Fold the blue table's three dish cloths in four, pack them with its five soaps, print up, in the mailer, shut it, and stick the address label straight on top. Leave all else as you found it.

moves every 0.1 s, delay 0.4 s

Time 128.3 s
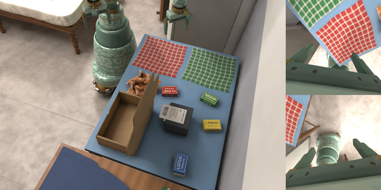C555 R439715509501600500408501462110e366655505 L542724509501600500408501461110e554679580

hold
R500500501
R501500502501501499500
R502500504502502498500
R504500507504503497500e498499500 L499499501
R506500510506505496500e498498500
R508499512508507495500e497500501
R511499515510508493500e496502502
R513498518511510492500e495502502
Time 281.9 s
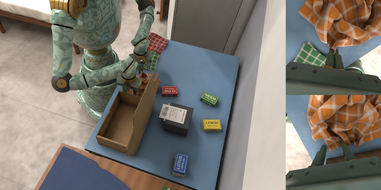C555 R482761431500600500594500465044e412707410 L495761468500600500403500476002e502707540

hold
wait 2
R499502500500500500493
hold
R500501500500500501493
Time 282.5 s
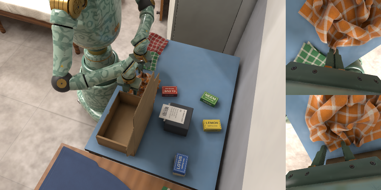C555 R482762431501600500594499465044e412707410 L495761468500600500403500476002e502707540

R500501500
R500501500500500500493
hold
R499502500500500500493
hold
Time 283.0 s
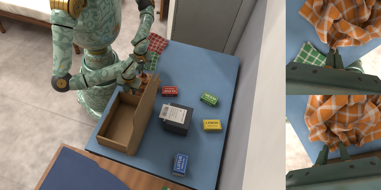C555 R482762431501600500594499465030e412708410 L495761468500600500403500476002e502707540

R499502500500500501493
hold
R499502500500499500496
hold
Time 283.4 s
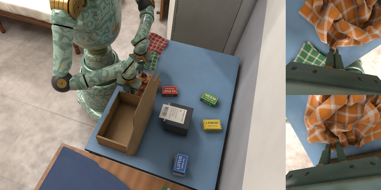C555 R482762431501600500594499465017e412708410 L495761468500600500403500476002e502707540

R499502500500500500497
hold
hold
hold
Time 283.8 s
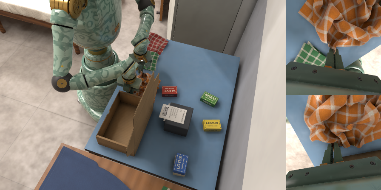C555 R482762431501600500594499465005e412708410 L495761468500600500403500476002e502707540

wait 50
R499499501500500501500
R499495501
R500487501
R500480502500500501500
R500476504
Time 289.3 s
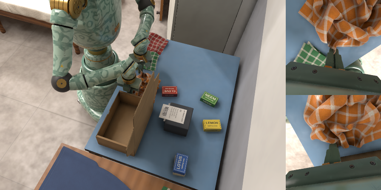C555 R482762431501600500594499465000e412707410 L495761468500600500403500476002e502707540

R500476506
R500481506
R500487504
R500493502
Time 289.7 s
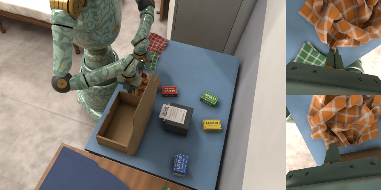C555 R481757432500600500594500465000e413706408 L495761468500600500403500476002e502707540

hold
hold
hold
R499503499500500500537
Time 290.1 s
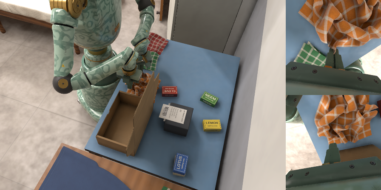C555 R482749434499600500594501466000e416702404 L495761468500600500403500476002e502707540

R498506497
R498511495e492506506
R497515493e490508508
R497518495500500499500
R498518497
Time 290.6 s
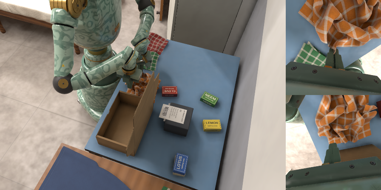C555 R481749433499600500594501466027e416702404 L495761468500600500403500476002e502707540

R499514499
R500509500
R500504500
hold
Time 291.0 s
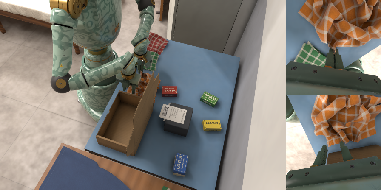C555 R480755431500600500594500466037e412705407 L495761468500600500403500476002e502707540

hold
hold
R500501500
R500502500
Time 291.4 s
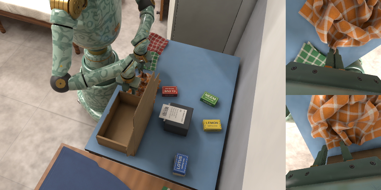C555 R480760431500600500594500465037e411706409 L495761468500600500403500476002e502707540

R500502501
R500502501
R499502500
R499502500
R500503500
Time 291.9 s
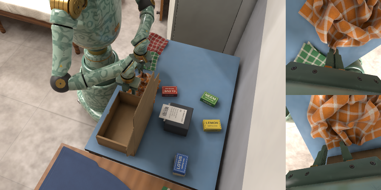C555 R480760431500600500594500465037e411706409 L495761468500600500403500476002e502707540

R500503501
R500502500
R499502500
hold
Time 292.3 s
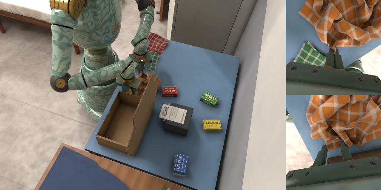C555 R480761431500600500594500465037e411707409 L495761468500600500403500476002e502707540

hold
hold
hold
hold
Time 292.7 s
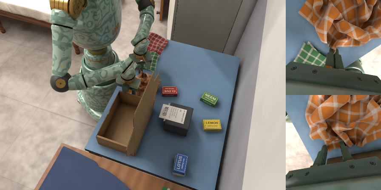C555 R480762431500600500594500465037e411707410 L495761468500600500403500476002e502707540

R499503500500500501493
hold
R499502501500500501493
hold
R499502501501500501493
hold
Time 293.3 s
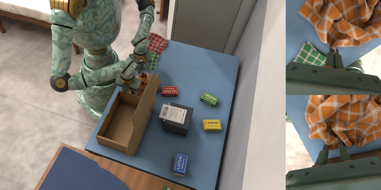C555 R481762431501600500594499465030e411707410 L495761468500600500403500476002e502707540

R499503500500500501493
hold
R499502501500500501497
hold
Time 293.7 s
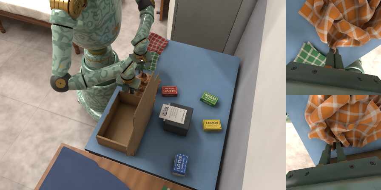C555 R481762431500600500594500465017e411707410 L495761468500600500403500476002e502707540

R498502501501500501497
R498503501
R499502500500500500500
hold
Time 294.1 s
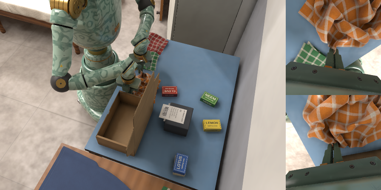C555 R481762431500600500594500465005e411707410 L495761468500600500403500476002e502707540

hold
R499503500500500501504
hold
hold
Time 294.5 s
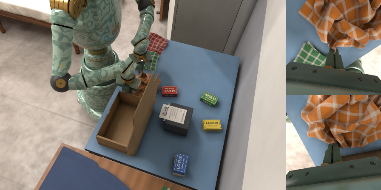C555 R481762431500600500594500465002e411707410 L495761468500600500403500476002e502707540

R499502500
hold
hold
hold
hold
R499503500
hold
R499502500
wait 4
R499498500 L500495501500501500500
R500493501 L501490501500503500500
R501485501 L501482501500505500500
R501477501 L501475502500507500500
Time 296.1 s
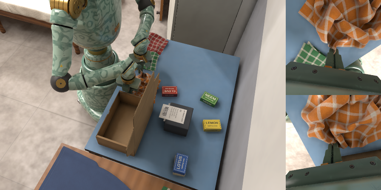C555 R481762431500600500594500465002e411707409 L495761468500600500403500476002e502707540

R501473501 L502471503500509500500
R502472501 L503470503501509500500
R503472500500499500500 L503470503501508500500
R503472501500500499500 L504470504500508499500e512487498
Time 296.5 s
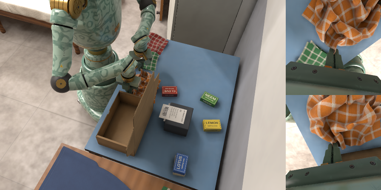C555 R481757431500600500594500465002e412706408 L495755468500600499402500482002e504706540

R504473502500500498500 L506471506500508498500e513487500
R506473501499500498500 L508471507500508498500
R508473501499500498500 L510472508500507497500
R509473501500500498500e512490493 L510472508500506497500
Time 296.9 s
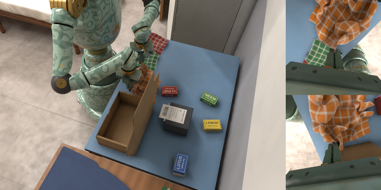C555 R482744431501600500594499466002e416698401 L497740469501600500400501496002e511699539

R508473501500500497500 L509472508500507497500
R508473501499500497500 L510472508500507497500
R508473501499500497500 L510472509500507497500e519470505
R508473501499500497500 L510472509500507497500
